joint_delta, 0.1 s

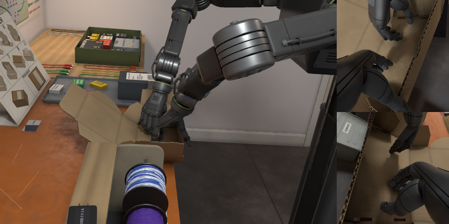R joints 87 25 -132 94 70 -21 22, 467 -67 19, -8 -16 -98, 46 87 -18, 31, tips 13 18 105, 18 62 105, 4 61 105, -10 62 102, -23 63 92. L joints 83 28 -123 107 48 -48 69, 427 55 38, -22 14 -96, -82 51 26, 81, tips 13 13 102, 18 -88 105, 3 -90 105, -11 -91 102, -23 -86 87. Torso joints 743. Base. Camera 535 980 563, -8 -90 -42, -99 5 9

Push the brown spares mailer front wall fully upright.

R494492494490507497494504t500500500i501507501m500500501l500500500 L512461489446623497425494t499495502i500499500m500500500l500499499 B500500500
